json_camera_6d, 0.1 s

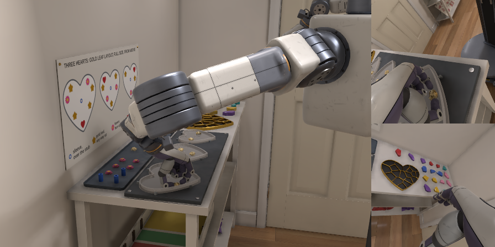R 416 -266 1521, -1 96 28, -70 -20 68, 96, tips 15 -12 123, 21 106 124, 4 106 125, -13 107 122, -28 104 102. L -25 176 1046, 0 96 28, -80 17 -58, 10, tips 17 -28 106, 18 -65 108, 7 -43 72, -10 -40 63, -21 -39 57. Base. Camera 456, 0 -96 -27
{"right": {"position": [0.416, -0.266, 1.521], "rotation": [-0.710, 0.191, -0.678, -0.704, -0.199, 0.682], "gripper": 0.096, "thumb": [0.015, -0.012, 0.123], "index": [0.021, 0.106, 0.124], "middle": [0.004, 0.106, 0.125], "ring": [-0.013, 0.107, 0.122], "little": [-0.028, 0.104, 0.102]}, "left": {"position": [-0.025, 0.176, 1.046], "rotation": [0.604, 0.220, -0.766, -0.797, 0.166, -0.581], "gripper": 0.010, "thumb": [0.017, -0.028, 0.106], "index": [0.018, -0.065, 0.108], "middle": [0.007, -0.043, 0.072], "ring": [-0.010, -0.040, 0.063], "little": [-0.021, -0.039, 0.057]}, "base": [0.000, 0.000, 0.000]}

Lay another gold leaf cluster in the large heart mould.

{"right": {"position": [0.416, -0.266, 1.521], "rotation": [-0.710, 0.191, -0.678, -0.704, -0.199, 0.682], "gripper": 0.096, "thumb": [0.015, -0.012, 0.123], "index": [0.021, 0.106, 0.124], "middle": [0.004, 0.106, 0.125], "ring": [-0.013, 0.107, 0.122], "little": [-0.028, 0.104, 0.102]}, "left": {"position": [-0.026, 0.163, 1.045], "rotation": [0.615, 0.220, -0.757, -0.789, 0.166, -0.592], "gripper": 0.014, "thumb": [0.017, -0.026, 0.106], "index": [0.018, -0.068, 0.108], "middle": [0.007, -0.043, 0.073], "ring": [-0.010, -0.040, 0.065], "little": [-0.021, -0.039, 0.058]}, "base": [0.000, 0.000, 0.000]}
